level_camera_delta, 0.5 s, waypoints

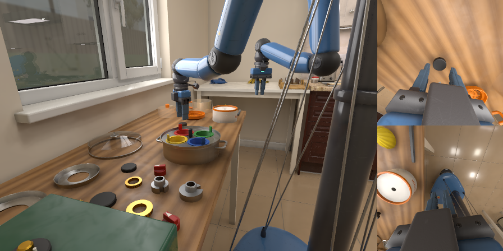R 360 175 1074, 0 100 0, 100 0 -4, 17. L -36 256 954, 0 100 0, -46 0 89, 50. Base. Camera 322, -1 30 95, 100 3 0

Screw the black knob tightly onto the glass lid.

R500500500 L501548499500500500500 B500500500
